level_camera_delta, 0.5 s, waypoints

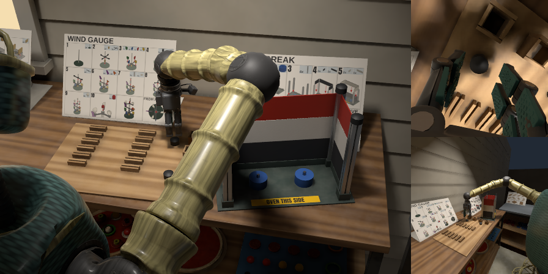R -137 960 1322, 0 100 0, 5 0 -100, 50. Base. Camera 1040, -2 61 80, 100 3 0

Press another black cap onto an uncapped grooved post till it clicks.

R500526500 B500500500
